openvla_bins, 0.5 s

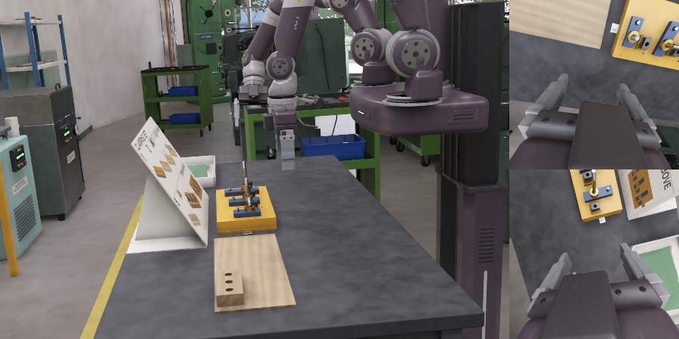R -3 -143 1843, 0 97 -26, -100 0 0, 94. L 73 -21 1378, 6 97 25, -8 -24 97, 94. Base. Camera 506, -6 -97 -24

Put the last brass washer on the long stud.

128 128 128 128 128 128 254 132 130 120 129 128 127 255 128 128 128
